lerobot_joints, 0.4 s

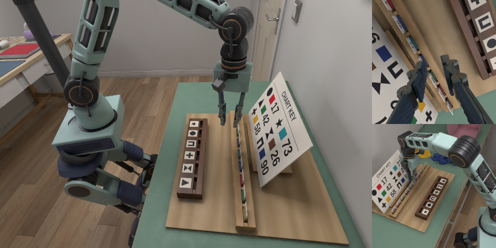R joints -7 29 -40 91 19 67 -99, 502 -192 158, -1 -1 -100, -88 47 0, 28. Torso joints 307. Camera 333 -673 592, 4 75 -66, 99 -14 -9
{"j1.pos": -6.9, "j2.pos": 29.0, "j3.pos": -39.6, "j4.pos": 91.1, "j5.pos": 19.1, "j6.pos": 67.2, "j7.pos": -98.9, "grip.pos": 20, "t1.pos": 307.3}

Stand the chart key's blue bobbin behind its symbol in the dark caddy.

{"j1.pos": -4.0, "j2.pos": 36.6, "j3.pos": -34.9, "j4.pos": 87.7, "j5.pos": 22.3, "j6.pos": 62.4, "j7.pos": -110.6, "grip.pos": 20, "t1.pos": 307.1}
